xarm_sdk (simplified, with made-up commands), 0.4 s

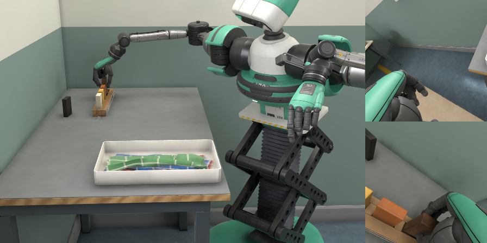R 245 -748 868, -2 5 -100, 66 -75 -5, 13, tips 14 30 124, 24 58 125, 6 59 125, -10 43 56, -22 41 51. L 443 290 955, 1 -1 -100, -98 -19 0, 30, tips 15 -16 124, 15 -78 126, 6 -44 74, -10 -40 66, -21 -39 59. Base. Camera 1413 765 1352, -70 -63 -33, -67 75 0
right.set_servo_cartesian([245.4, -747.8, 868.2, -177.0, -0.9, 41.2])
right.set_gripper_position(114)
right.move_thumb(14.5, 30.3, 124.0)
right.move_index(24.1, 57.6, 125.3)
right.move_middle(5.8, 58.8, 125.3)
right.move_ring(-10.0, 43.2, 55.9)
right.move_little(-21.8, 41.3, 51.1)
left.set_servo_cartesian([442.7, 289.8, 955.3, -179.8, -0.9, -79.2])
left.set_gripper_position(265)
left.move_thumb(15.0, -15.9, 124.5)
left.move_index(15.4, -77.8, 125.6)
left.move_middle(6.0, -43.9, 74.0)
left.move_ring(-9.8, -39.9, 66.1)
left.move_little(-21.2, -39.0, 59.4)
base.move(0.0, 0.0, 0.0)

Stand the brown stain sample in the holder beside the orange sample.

right.set_servo_cartesian([245.6, -746.3, 856.8, -177.0, -0.9, 40.3])
right.set_gripper_position(4)
right.move_thumb(16.9, 49.9, 117.1)
right.move_index(21.5, 48.6, 122.1)
right.move_middle(5.3, 51.0, 122.4)
right.move_ring(-10.2, 43.3, 55.7)
right.move_little(-21.3, 40.9, 51.4)
left.set_servo_cartesian([442.9, 289.8, 955.1, -179.8, -0.8, -79.2])
left.set_gripper_position(266)
left.move_thumb(15.0, -15.7, 124.9)
left.move_middle(6.1, -43.9, 74.4)
left.move_ring(-9.9, -39.9, 65.6)
left.move_little(-20.9, -38.9, 59.4)
